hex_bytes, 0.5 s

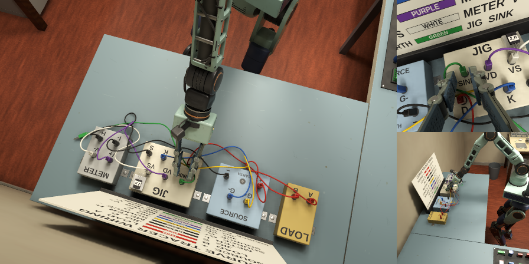R -50 870 162, -20 77 -61, -95 0 31, 26. Base. Camera 1772, -1 95 30, 100 1 0

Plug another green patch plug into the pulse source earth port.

89A97B4757C772A4FDCFE800800800
